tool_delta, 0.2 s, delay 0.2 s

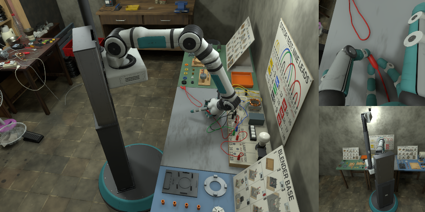R 227 994 1086, -38 72 59, 39 70 -60, 23, tips 0 -19 147, 104 -34 137, 12 15 145, -13 15 145, -102 -34 138. Base. Camera 1017, -5 66 75, 100 7 0

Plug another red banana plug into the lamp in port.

R500501499515500500500t500501499i502500499m499501500r501501501l500500500 B500500500
